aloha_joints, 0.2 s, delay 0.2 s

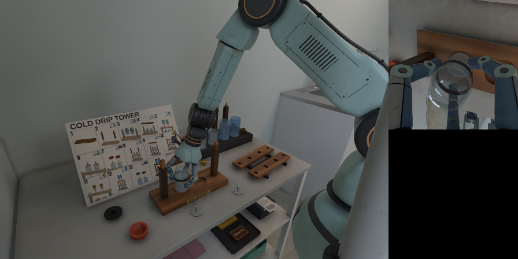R joints -20 41 114 47 14 87, 435 223 78, 10 26 -96, -36 -89 -28, 51, tips 0 -30 146, 30 18 146, -31 18 146. Torso joints 308. Base. Camera -101 548 568, 74 -52 -42, -57 -82 3
[-0.355, 0.714, 1.984, 0.822, 0.243, 1.512, 0.36, 0.000, -0.030, 0.146, 0.030, 0.018, 0.146, -0.031, 0.018, 0.146, 0.308, 0.000, 0.000, 0.000]

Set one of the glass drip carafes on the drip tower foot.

[-0.352, 0.740, 1.977, 0.881, 0.232, 1.449, 0.25, 0.000, -0.027, 0.145, 0.010, 0.014, 0.140, -0.011, 0.015, 0.140, 0.308, 0.000, 0.000, 0.000]
